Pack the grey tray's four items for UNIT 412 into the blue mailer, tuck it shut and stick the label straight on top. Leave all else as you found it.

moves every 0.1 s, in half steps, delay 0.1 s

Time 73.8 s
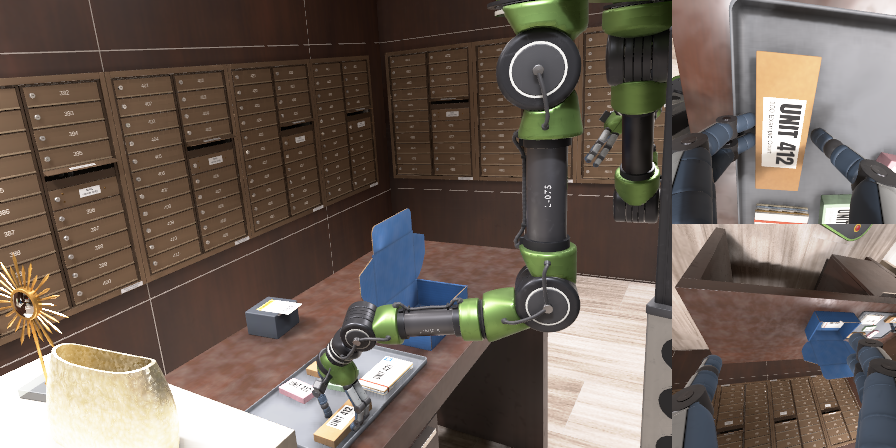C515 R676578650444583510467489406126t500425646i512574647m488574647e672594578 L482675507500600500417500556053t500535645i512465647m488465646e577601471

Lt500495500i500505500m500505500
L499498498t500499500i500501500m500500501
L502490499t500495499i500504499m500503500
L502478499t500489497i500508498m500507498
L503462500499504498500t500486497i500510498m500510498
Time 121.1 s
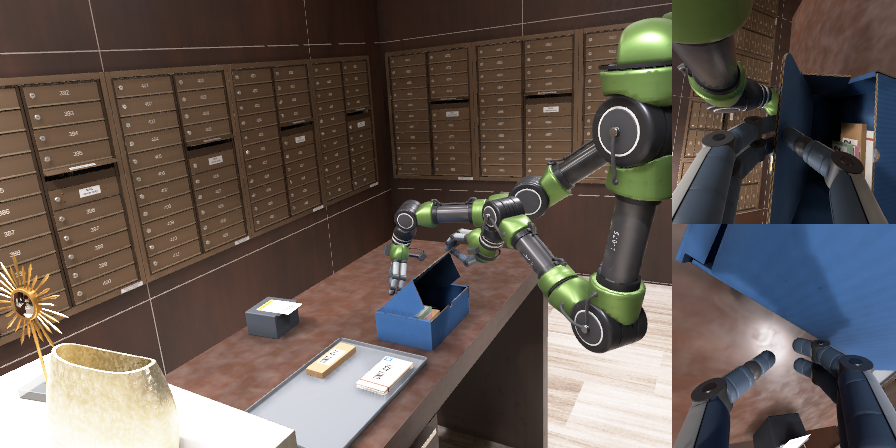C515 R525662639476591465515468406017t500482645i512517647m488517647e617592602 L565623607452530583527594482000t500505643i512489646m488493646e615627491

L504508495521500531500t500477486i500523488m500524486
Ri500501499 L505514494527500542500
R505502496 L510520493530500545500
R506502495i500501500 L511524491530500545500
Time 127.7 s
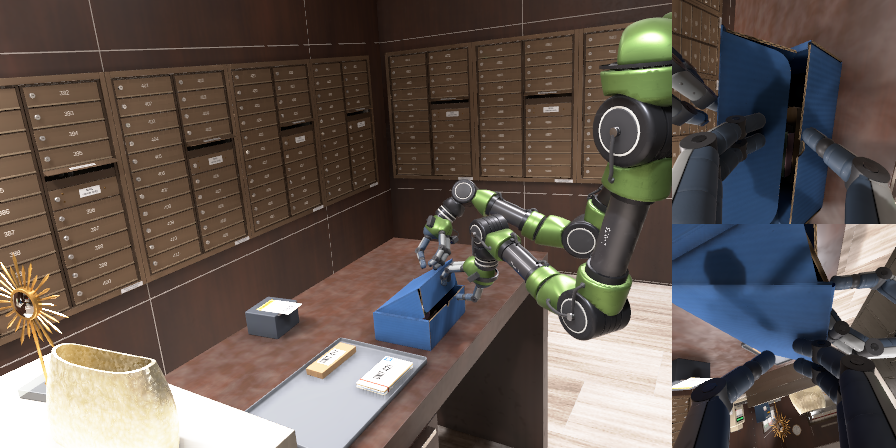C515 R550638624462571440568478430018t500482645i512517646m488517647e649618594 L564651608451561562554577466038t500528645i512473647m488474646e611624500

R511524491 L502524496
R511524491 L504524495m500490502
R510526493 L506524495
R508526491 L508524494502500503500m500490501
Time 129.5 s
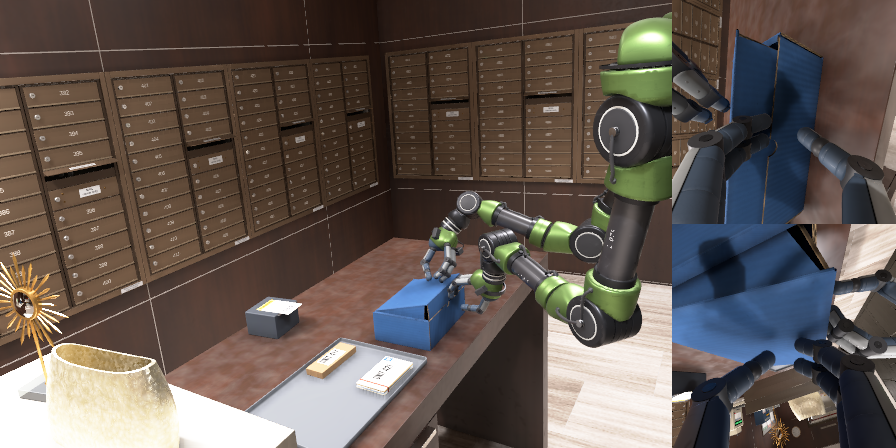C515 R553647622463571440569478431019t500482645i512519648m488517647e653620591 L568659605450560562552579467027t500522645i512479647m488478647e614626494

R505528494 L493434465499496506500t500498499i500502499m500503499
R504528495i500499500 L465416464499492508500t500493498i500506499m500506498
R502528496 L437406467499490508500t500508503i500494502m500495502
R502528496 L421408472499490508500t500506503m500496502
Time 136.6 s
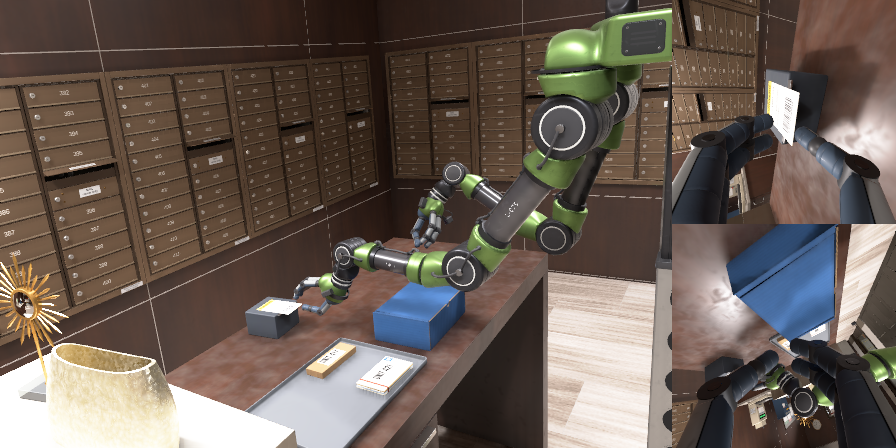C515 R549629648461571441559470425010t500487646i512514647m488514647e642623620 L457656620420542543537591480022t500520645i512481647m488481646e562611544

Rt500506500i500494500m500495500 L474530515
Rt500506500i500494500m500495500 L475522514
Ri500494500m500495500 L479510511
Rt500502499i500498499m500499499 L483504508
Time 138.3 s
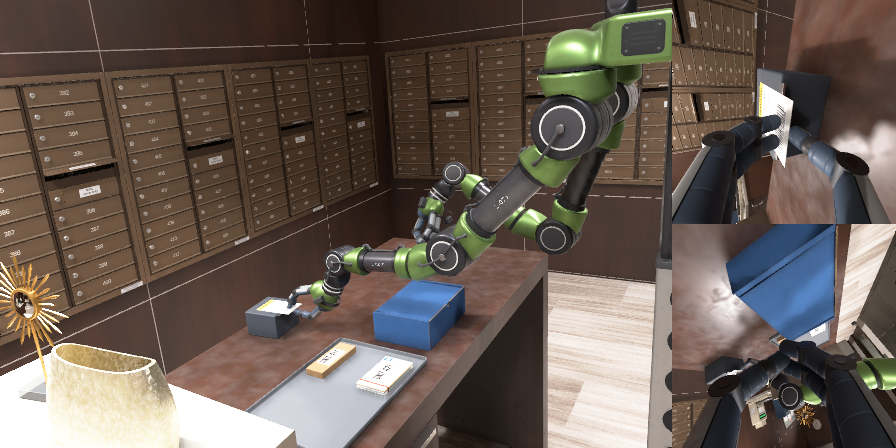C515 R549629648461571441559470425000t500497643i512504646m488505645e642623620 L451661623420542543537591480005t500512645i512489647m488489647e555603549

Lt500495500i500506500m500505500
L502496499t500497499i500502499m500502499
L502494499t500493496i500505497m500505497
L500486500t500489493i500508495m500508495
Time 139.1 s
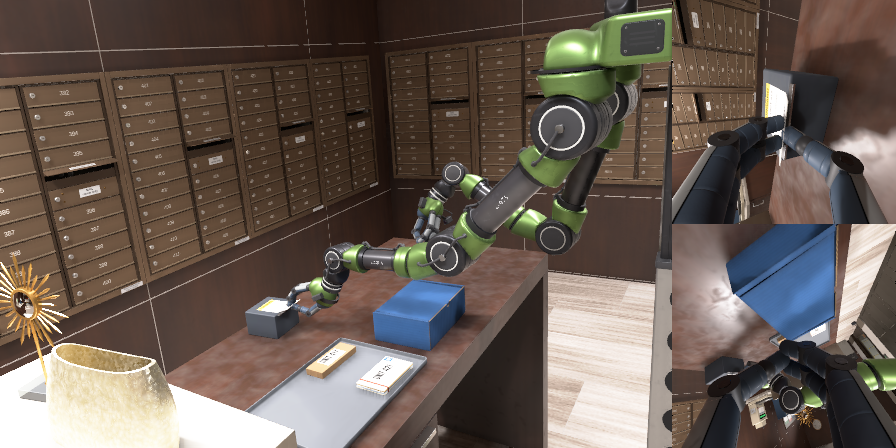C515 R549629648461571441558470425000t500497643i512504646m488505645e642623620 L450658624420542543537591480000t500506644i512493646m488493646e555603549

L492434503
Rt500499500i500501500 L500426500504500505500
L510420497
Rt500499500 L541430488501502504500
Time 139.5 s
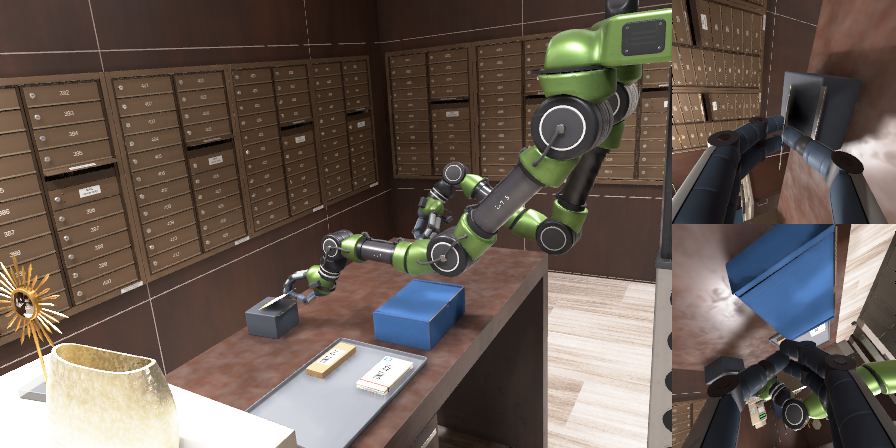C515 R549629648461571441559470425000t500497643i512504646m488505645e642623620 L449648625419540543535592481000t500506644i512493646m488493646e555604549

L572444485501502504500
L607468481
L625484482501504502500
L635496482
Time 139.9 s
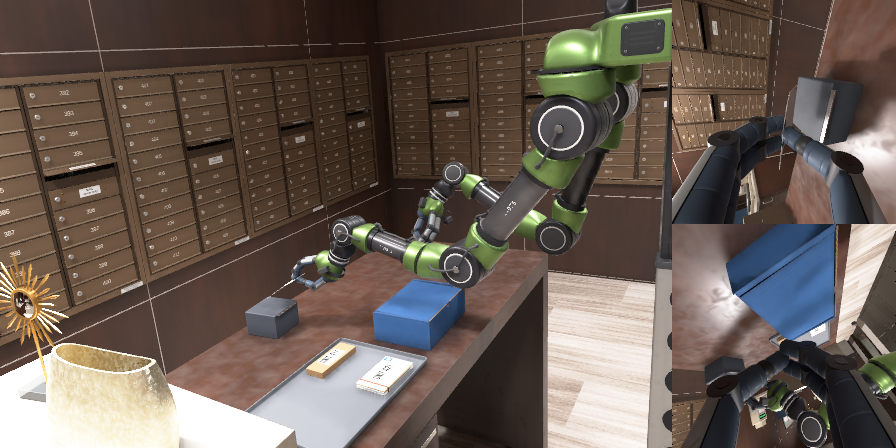C515 R549629648461571441559470425000t500496643i512504646m488505645e642623620 L459638623419538545533593482000t500506644i512493646m488493646e563611544

L638500483501504502500
Rm500500501 L639502484501504502500
L641502483500504500500
L639502482500504500500
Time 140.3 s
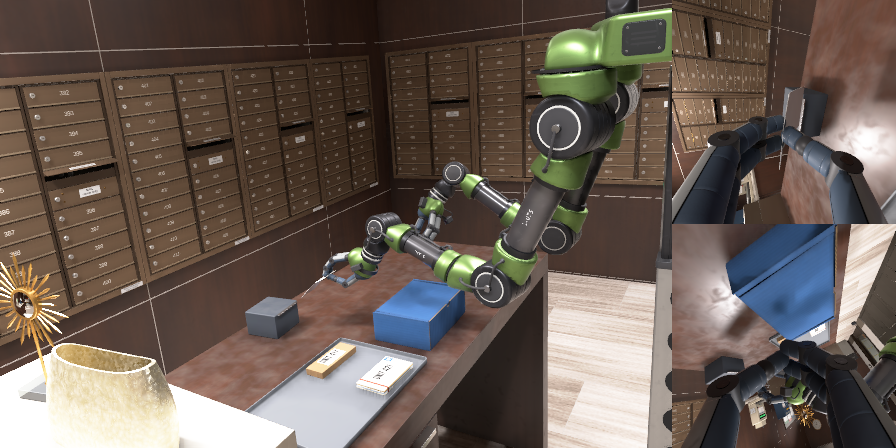C515 R549629648461571441559470425000t500496643i512505646m488505645e642623620 L482637620420537547532593481000t500506644i512493646m488493646e579620536

L639502482500504500500
L638502483500506500500
R500498497m500499499 L638500483
L638502483500504500500
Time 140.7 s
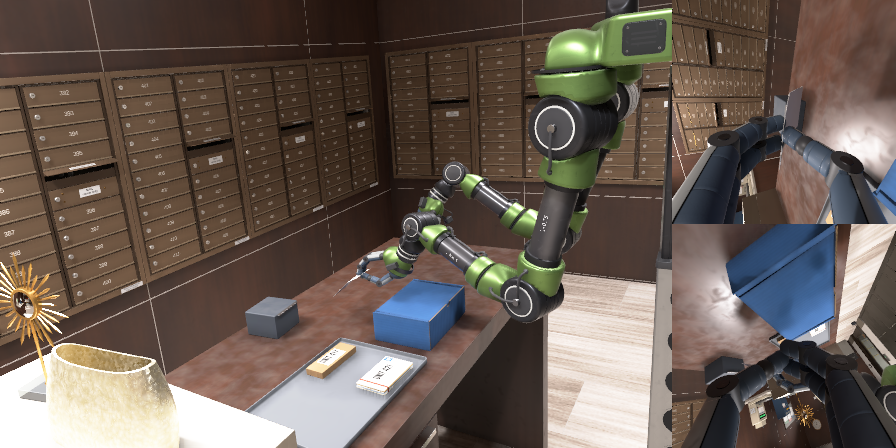C515 R549629648461571441559470425000t500496643i512505646m488505646e641623620 L506638617421538548532593480000t500506644i512493646m488493646e592626526

Rm500499500 L638502483500504500500
L636502484500504500500
L629500484500504500500
L607500486500504500500
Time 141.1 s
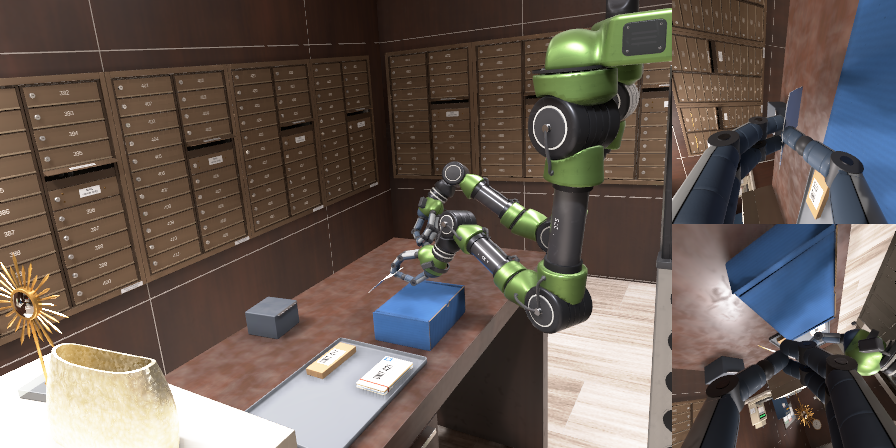C515 R549629648461571441559470425000t500496643i512505646m488505646e641623620 L530638615422538550532593479000t500506644i512493646m488493646e601628515

Rt500501501i500499500 L580500489
L545500493t500492497i500510496
Rt500501500
L506498498
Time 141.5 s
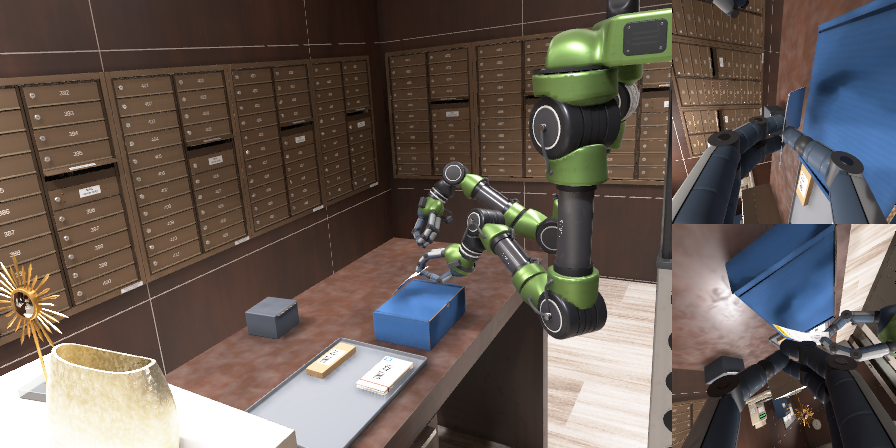C515 R549629648461571441559470425000t500496644i512505646m488505646e641623620 L545638613423538551531593479000t500506644i512493646m488493646e604628508

L502498499
hold
hold
R496506488 L503502498
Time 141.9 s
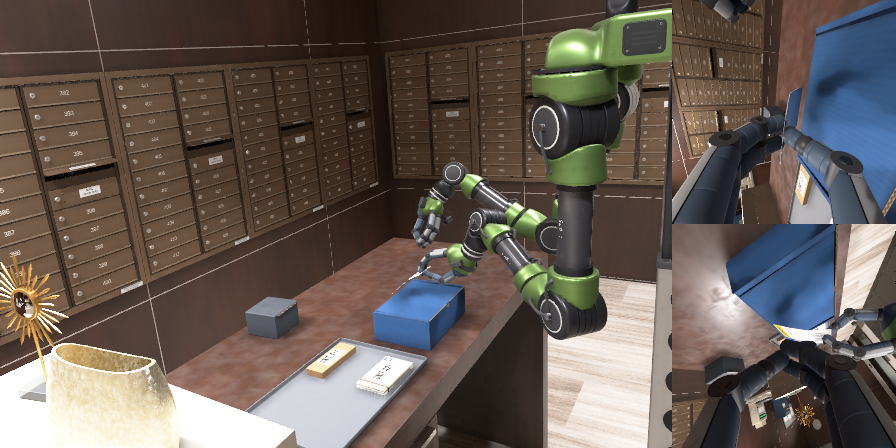C515 R549629648461571441559470425000t500496644i512505646m488505646e641623620 L546638613423538551531593479000t500506644i512494646m488493646e604628508

R489514479 L504504495499500498500
R480524467 L505508494498500497500
R477528460 L507510492498500494500
R472532453t500501500 L510512493497500492500
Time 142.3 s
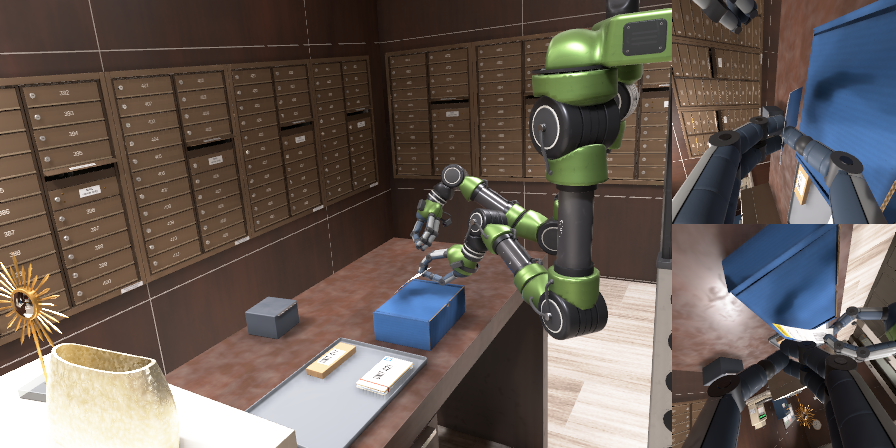C515 R547631646461571441559470425000t500496644i512505646m488505646e642623618 L546639612423539551532592478000t500506644i512494646m488493646e604628508

R470536450 L510514493497500492500
R467540447 L511520491495500494500
R466544446 L513524490495500494500
R466544446 L514528489495500494500
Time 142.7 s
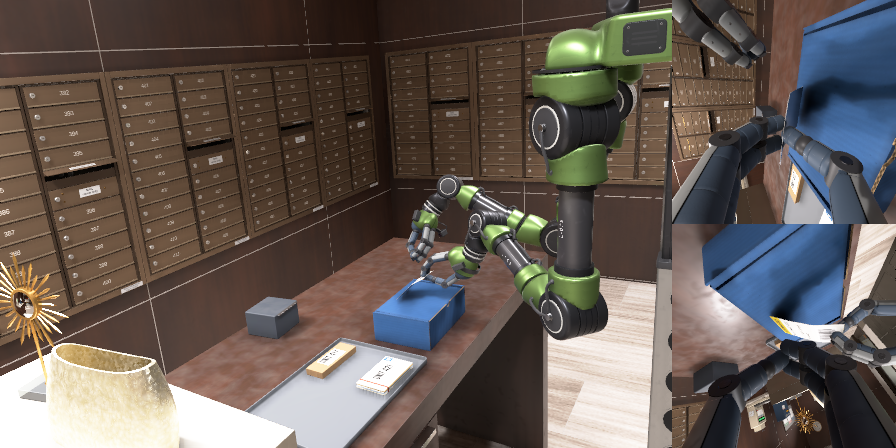C515 R541638637461571441559470425000t500496644i512505646m488505646e642624614 L548642611425543550536590476000t500506644i512494646m488493646e604628507

R467544447 L514528489495500494500
R471542452i500498499 L513528490495500494500
R473542455 L511526491495500494500
R477542460 L510524493
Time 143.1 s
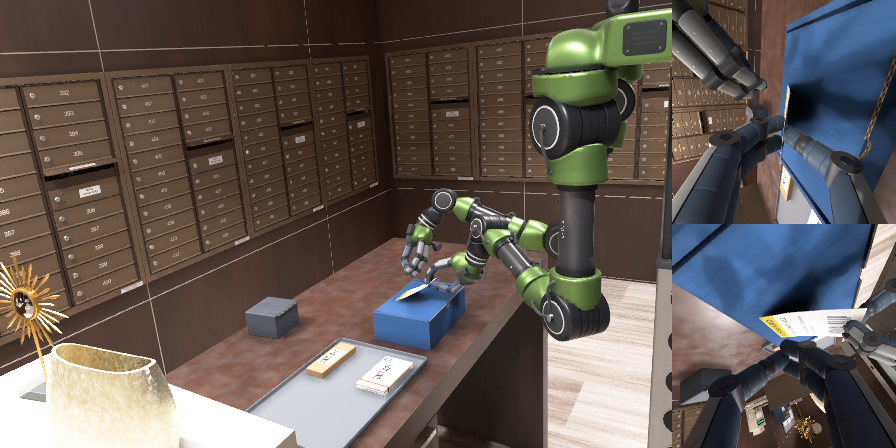C515 R536645629461571441559470425000t500496644i512505646m488505646e642625612 L550647610427547549539588474000t500506644i512494646m488493646e605628506

R482540466 L508520494498500497500
R487538477 L506514495
R493534485
R496528491
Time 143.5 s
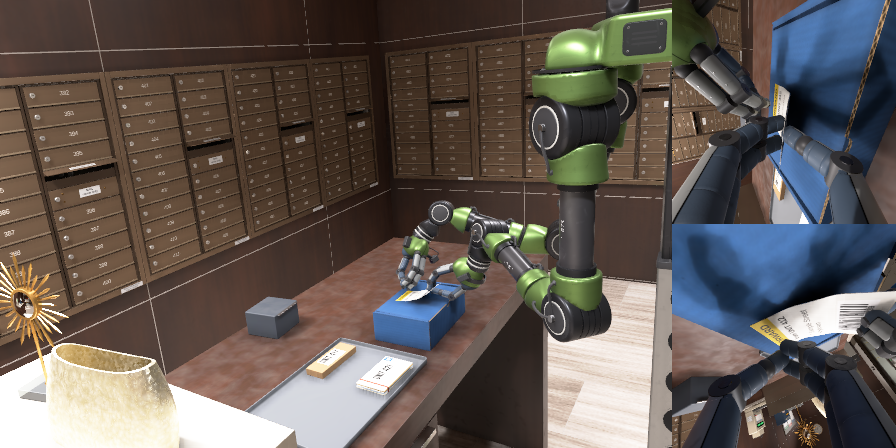C515 R532652623461571441559470425000t500496644i512505646m488505646e642625610 L551651609428550548541587472000t500506644i512494646m488493646e605628505

R498522494
hold
Ri500498500
hold
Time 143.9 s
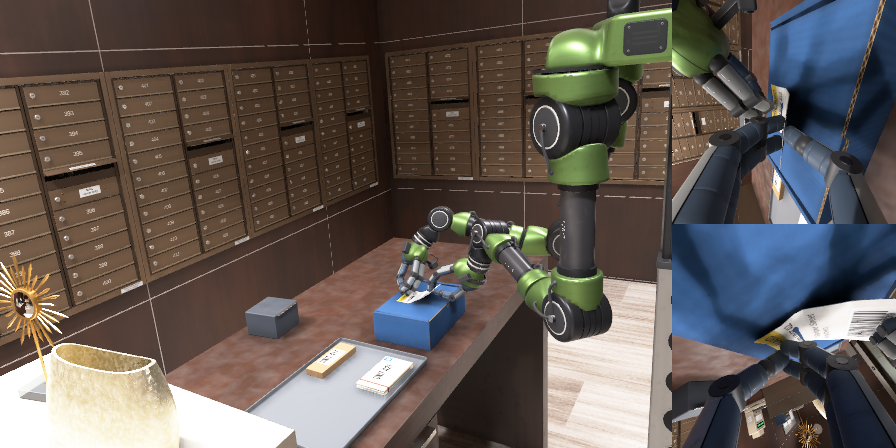C515 R531655622460571441559470425000t500497644i512505646m488505646e643625610 L551651609428550548541587472000t500506644i512494646m488494646e605628505

hold
L500498500t500496499i500505498m500504499
L498498501t500501500i500501500m500501500
Lt500502500i500499500m500499500
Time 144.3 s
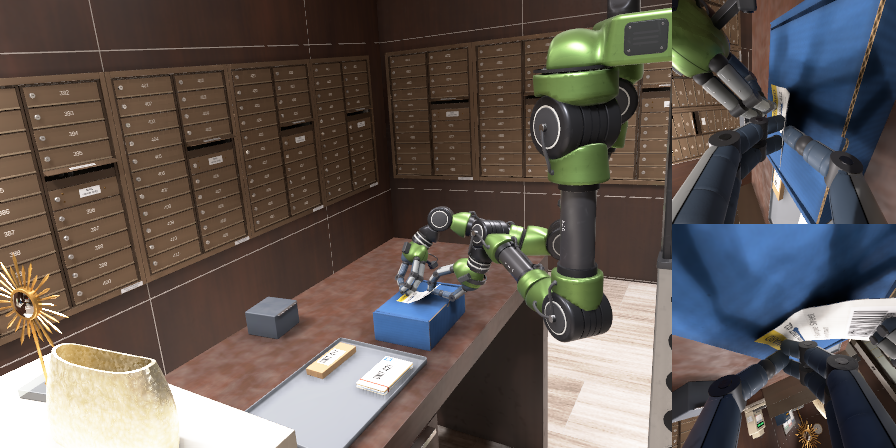C515 R531655622460571441559470425000t500497644i512505646m488505646e642625610 L551651609428550548541587472000t500506645i512493647m488493646e605628506

Lt500503500i500497500m500497500
Lt500504500i500496500m500496500
Lt500509500i500491500m500492500
R502512496 Lt500510501m500493500
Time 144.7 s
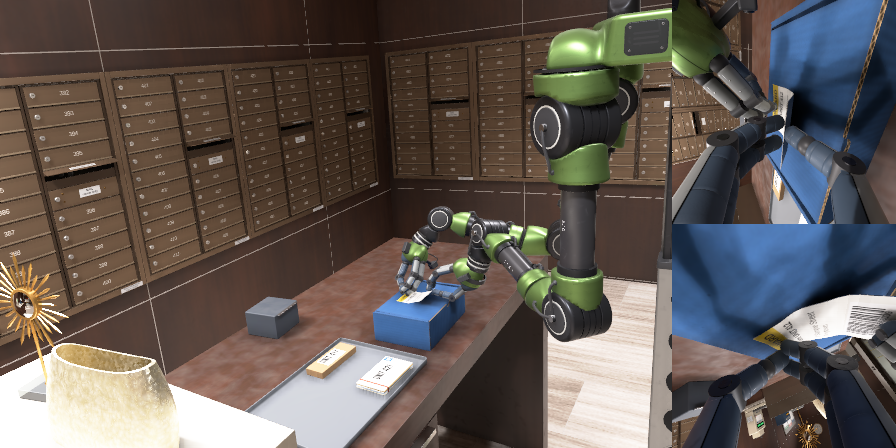C515 R531655622460571441559470425000t500497644i512505646m488505646e642625610 L551651609428550548541587472001t500509645i512491647m488491646e605628506

Lt500510501m500494500
Lt500507501
hold
hold
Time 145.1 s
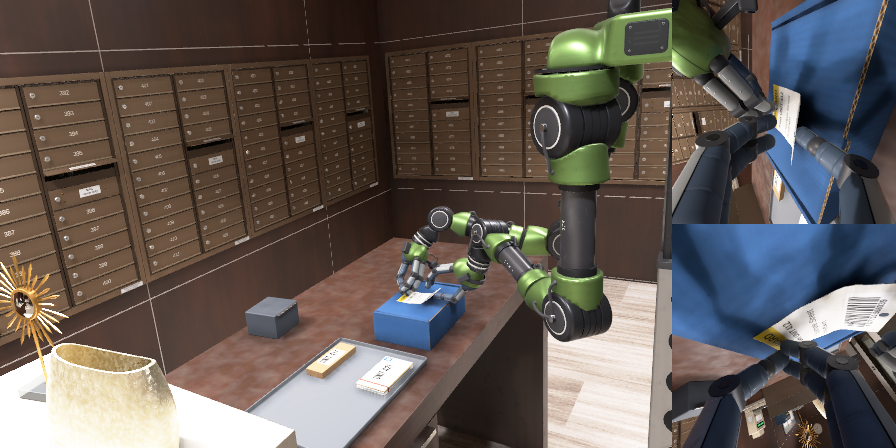C515 R531655622460571441559470425000t500497644i512505646m488505646e642625610 L551651609428550548541587472020t500521646i512484647m488484646e605628506

hold
Lt500499500
L500500500t500498500
L498502501
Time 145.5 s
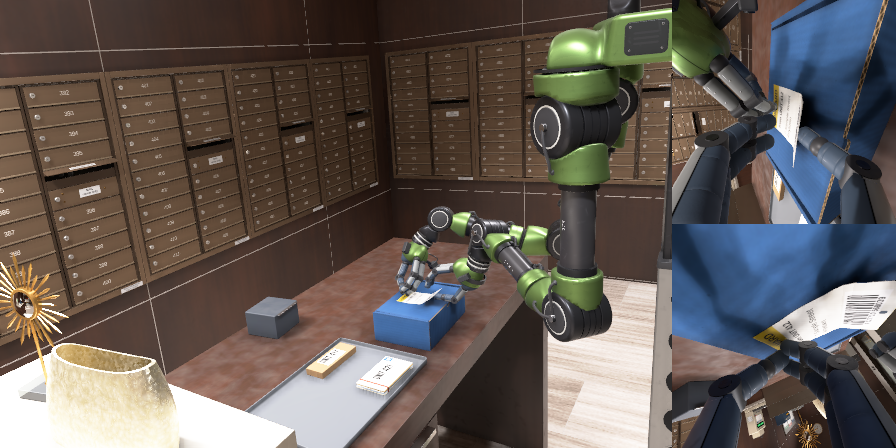C515 R531655622460571441559470425000t500497644i512505646m488505646e642625610 L551651609428550548541587472021t500522646i512483647m488483646e605628506

Lt500498500
Lt500498500
Lt500498500
hold
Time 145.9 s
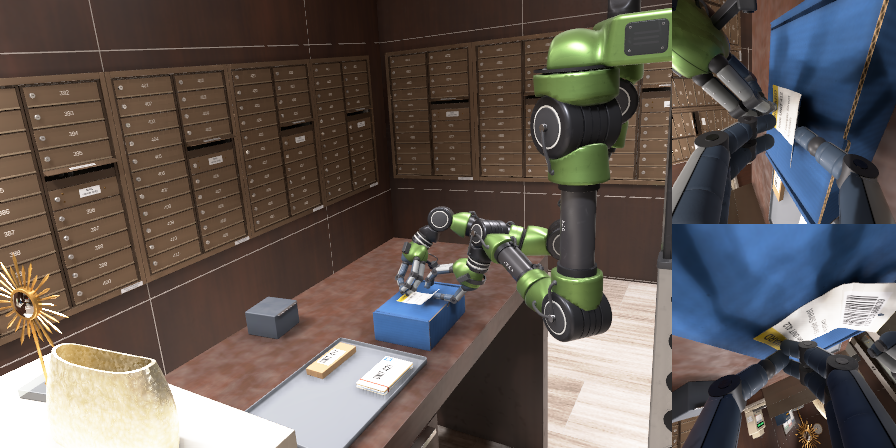C515 R531655622460571441559470425000t500497644i512505646m488505646e642625610 L551651609428550548541587472018t500519645i512483647m488483646e605628506

hold
L503498498
L505498496
L508498494
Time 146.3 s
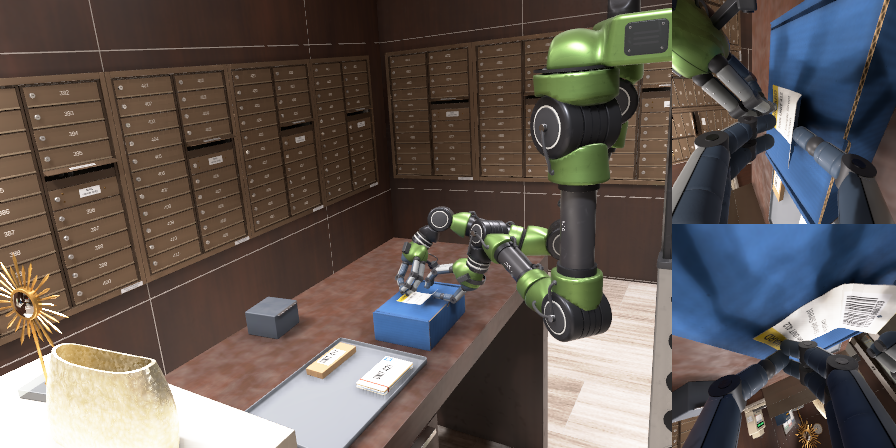C515 R531655622460571441559470425000t500497644i512505646m488505646e642625610 L551651609428550548541587472018t500518646i512483647m488483646e605628506

L510500493
L513498490
L516498488
L522496483t500497498
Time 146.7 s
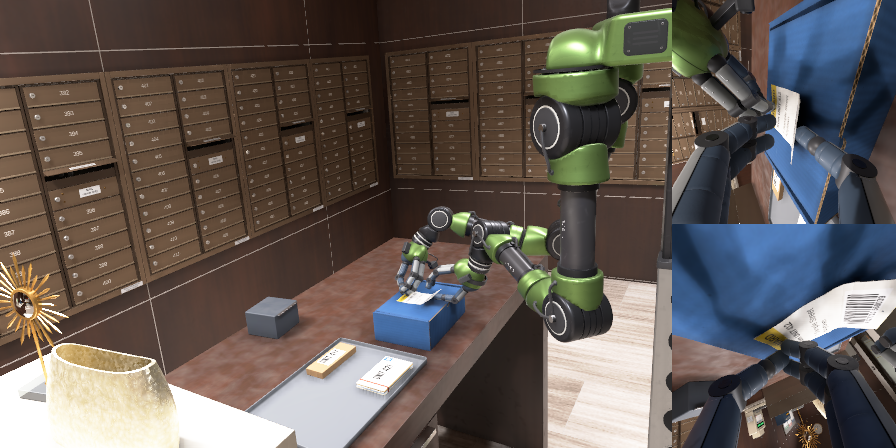C515 R531655622460571441559470425000t500497644i512506646m488505646e642625610 L551651609428550548541587472020t500520647i512483647m488483646e605628505

L530496480t500495498
L533496477
L530496480t500494497
R502510499 L523498485t500494497
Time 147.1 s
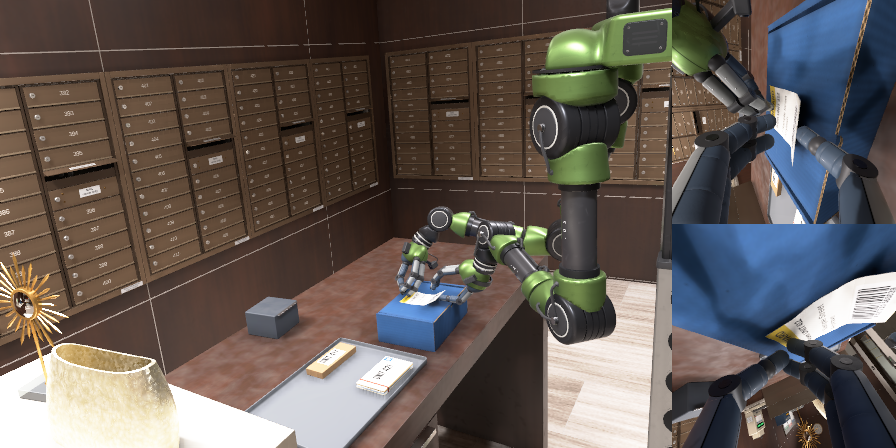C515 R531655622461570441559470425000t500497644i512513649m488505646e642625610 L555651606427549548541587472020t500521647i512483647m488483646e606627501

L516498491t500494497
Lt500494497
Lt500494497
Ri500488496 Lt500499500
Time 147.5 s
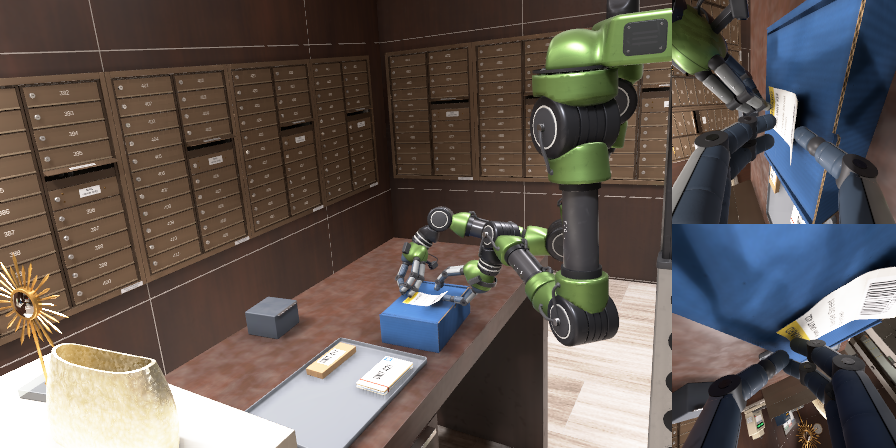C515 R531655622461570441559469425000t500497644i512515649m488505646e642625610 L557651605428549548541587472017t500517645i512483647m488483646e606627500

Lt500503502
hold
hold
L500502503
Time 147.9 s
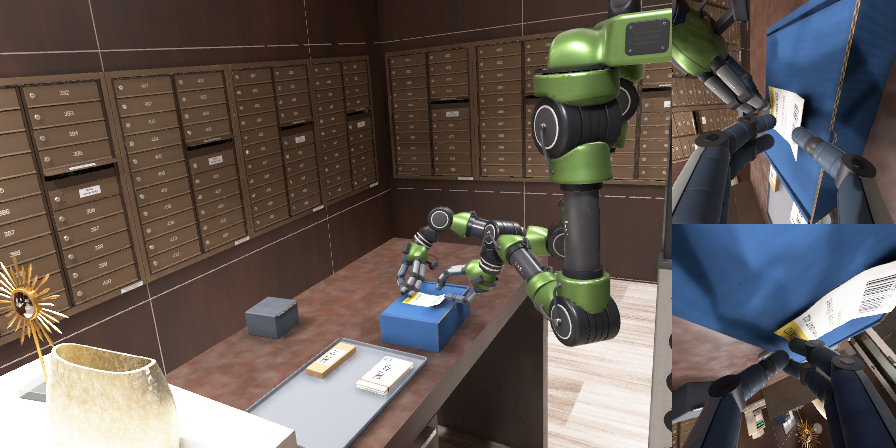C515 R531655622461570441559469425000t500497644i512514649m488505646e642625610 L558651604428550548541587472017t500517645i512483647m488483646e606627500

Lt500501500
hold
L498500501
hold
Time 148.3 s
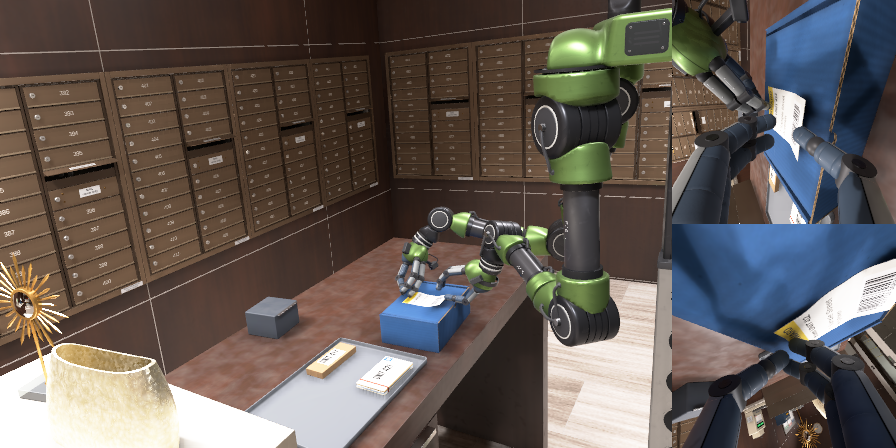C515 R531655622461570441559470425000t500497644i512513649m488505646e642625610 L558651604428550548541587472018t500518645i512483647m488483646e606627500

L498500501
L500500500
L502500499
L505500496
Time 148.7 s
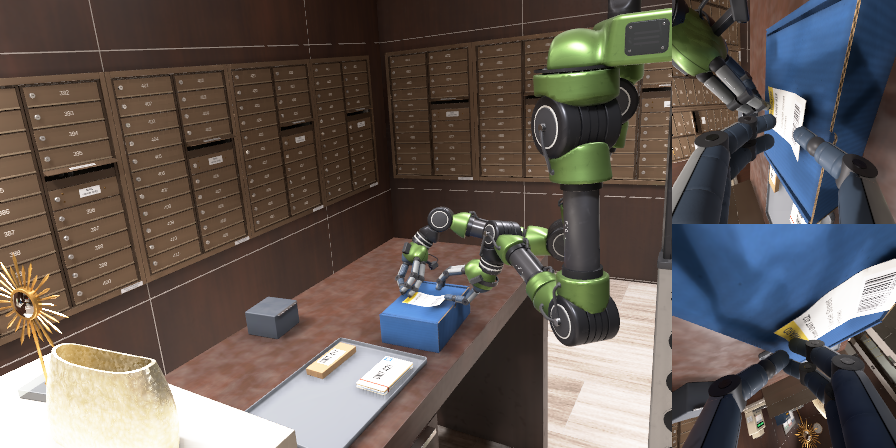C515 R531655622461570441559470425000t500497644i512513649m488505646e642625610 L558651604428550548541587472018t500518645i512483647m488483646e606627500

L509500496
L511500494
L511500494
L506500495
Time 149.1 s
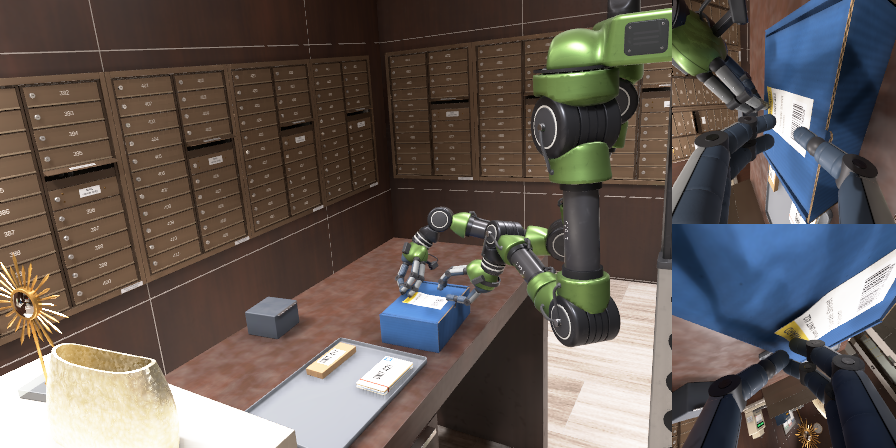C515 R531655622461570441558469425000t500497644i512514649m488505646e642625610 L559651604428550548541587472018t500519645i512483647m488483646e606627499

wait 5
L502500499
hold
hold
hold
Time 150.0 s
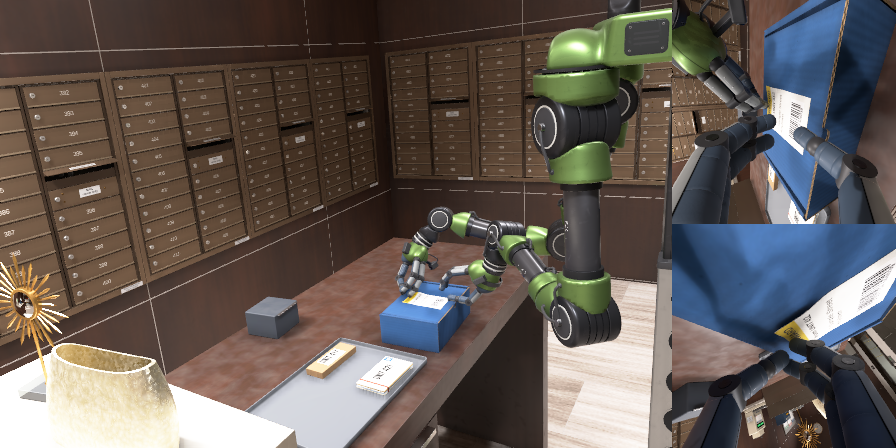C515 R531655622461570441559469425000t500497644i512514649m488505646e642625610 L560651603428550548541587472018t500519645i512483647m488483646e606627498

R501500502 L492492473t500504500i500495500m500495500
R506490498 L482484443t500512500i500487500m500487500
R525484481 L464470417t500515500i500484500m500485500
R548484461 L448458406i500488500
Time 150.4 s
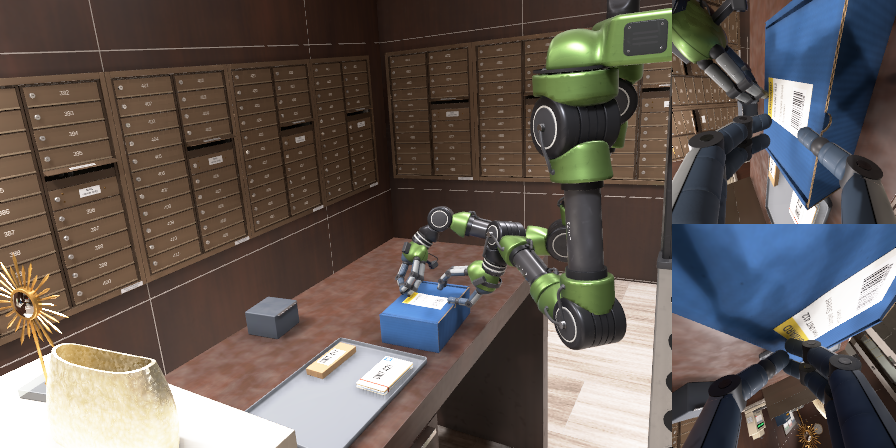C515 R532654621461571441558470425000t500496644i512506647m488505646e643625610 L557649596428550548541587472038t500528646i512473647m488473646e608626492

R562494450 L436446403
R561506451 L430438402m500497500
R543516467 L424436404
R522520483 L424438410
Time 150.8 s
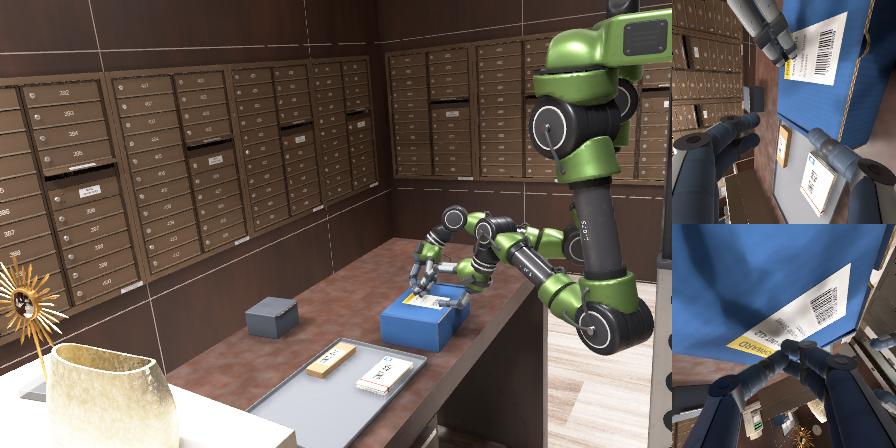C515 R542655613460571442558470424000t500496644i512506646m488505646e654627605 L545639579428550549542587472050t500534646i512467647m488467646e617624486

L438452429
L458466452
R508498497 L478482474
R514488492 L491492489
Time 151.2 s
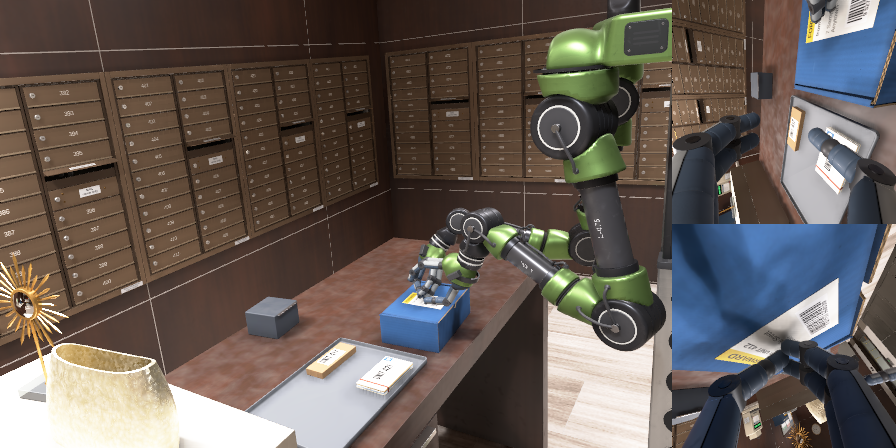C515 R542655613460571441558470425000t500496644i512505646m488505646e655627605 L536633570428550549541587472050t500534646i512467647m488467646e622624489

R531486481
R545488473
R547504472
R534514479
